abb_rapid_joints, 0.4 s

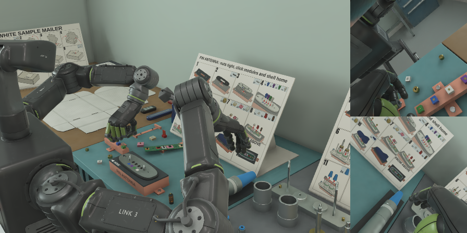R joints 109 72 -73 121 -90 88 -139, 410 -274 152, 0 1 -100, 98 18 0, 96, tips 15 -12 123, 21 106 124, 4 106 125, -13 107 122, -28 104 102. L joints 103 34 -94 94 134 -110 -114, 372 154 48, 1 0 -100, 100 1 1, 14, tips 17 -26 106, 17 -67 107, 6 -43 74, -10 -40 66, -21 -39 60. Torso joints 229. Base. Camera -173 -929 641, 53 75 -40, 80 -59 -6
T_ROB_R: MoveAbsJ [109.0,71.7,-72.7,121.2,-90.3,88.3,-139.4], vmax, fine, tool0;
T_ROB_R: g_MoveTo 96.0;
T_ROB_R: Set_thumb [15.0,-12.0,123.1];
T_ROB_R: Set_index [21.1,105.6,124.2];
T_ROB_R: Set_middle [3.9,106.3,125.3];
T_ROB_R: Set_ring [-12.5,106.7,121.6];
T_ROB_R: Set_little [-28.2,104.4,102.2];
T_ROB_L: MoveAbsJ [102.9,34.5,-93.8,93.8,133.7,-109.6,-113.8], vmax, fine, tool0;
T_ROB_L: g_MoveTo 14.4;
T_ROB_L: Set_thumb [16.8,-25.9,106.2];
T_ROB_L: Set_index [17.4,-67.3,107.3];
T_ROB_L: Set_middle [5.9,-43.3,74.0];
T_ROB_L: Set_ring [-10.0,-40.5,65.9];
T_ROB_L: Set_little [-21.5,-39.1,59.5];
Set_torso [228.8];
Set_base [0.0,0.0,0.0];

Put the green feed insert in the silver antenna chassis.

T_ROB_L: MoveAbsJ [101.7,34.9,-95.0,94.2,132.0,-108.4,-115.2], vmax, fine, tool0;
T_ROB_L: g_MoveTo 14.3;
T_ROB_L: Set_thumb [16.8,-25.7,105.8];
T_ROB_L: Set_index [17.3,-66.8,107.4];
T_ROB_L: Set_middle [5.8,-43.2,74.1];
T_ROB_L: Set_ring [-10.1,-40.8,66.0];
T_ROB_L: Set_little [-20.6,-38.9,59.2];
